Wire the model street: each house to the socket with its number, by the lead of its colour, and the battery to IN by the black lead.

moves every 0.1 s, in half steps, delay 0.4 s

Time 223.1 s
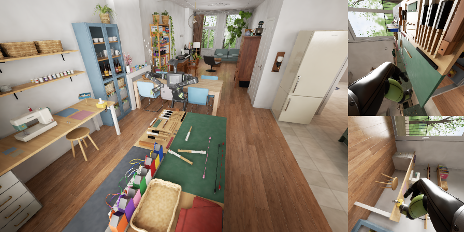C531 R412719797430562535455500411011t515528624i516566625m506543574r490540566l478539559e400650837 L538718754573562472536500593011t515471624i515435625m506457574r491460566l479461559e581658778

B500553501
B500555501
B500557501
B500560501
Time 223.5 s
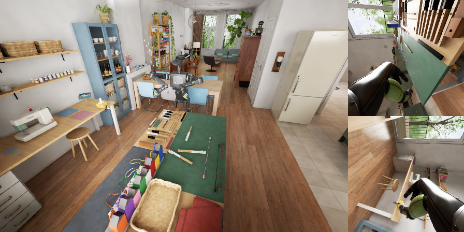C531 R429719791430562535455500411011t515528624i516566625m506543574r490540566l478539559e418650831 L555718748573562472536500593011t515471624i515435625m506457574r491460566l479461559e598658772

B500562501
B500564501
B500565501
B500567501
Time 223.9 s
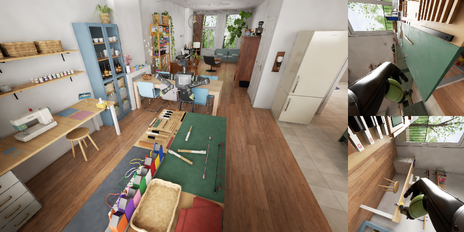C531 R452719783429562535456500410011t515528624i516566625m506543574r490540566l478539559e440650823 L578718741574562472535500593011t515471624i515435625m506457574r491460566l479461559e621658765

B500568501
B500569501
B500569501
B500569501
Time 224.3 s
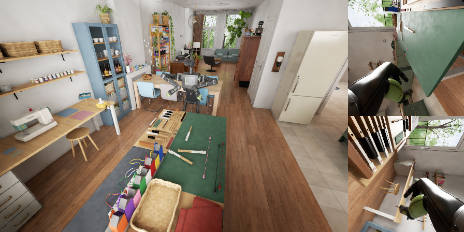C531 R478719774429562535456500410011t515528624i516566625m506543574r490540566l478539559e466650814 L604718732574562472535500594011t515471624i515435625m506457574r491460566l479461559e647658756

B500569501
B500569501
B500568501
B500567501
